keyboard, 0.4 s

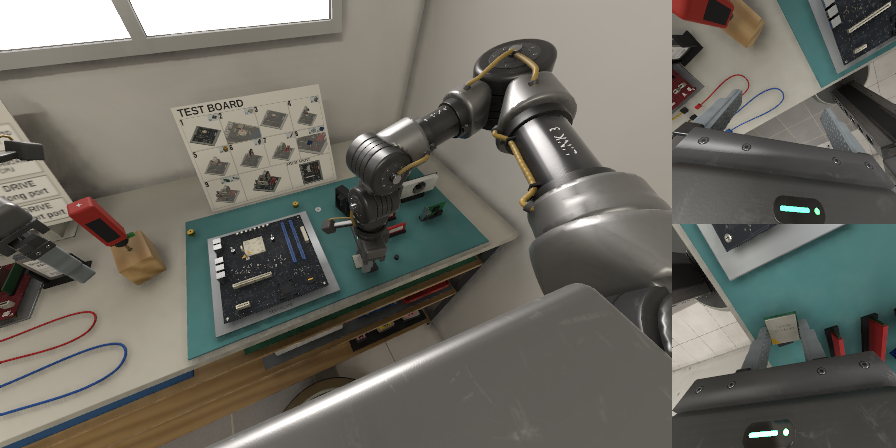R 68 528 319, -1 100 -1, -23 0 97, 39. L -421 316 193, 0 100 0, 91 0 -42, 110. Base. Head -20 51. Camera 571, 0 77 64, 100 0 0

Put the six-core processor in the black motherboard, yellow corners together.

R> a98 r16 w16 e27 x6
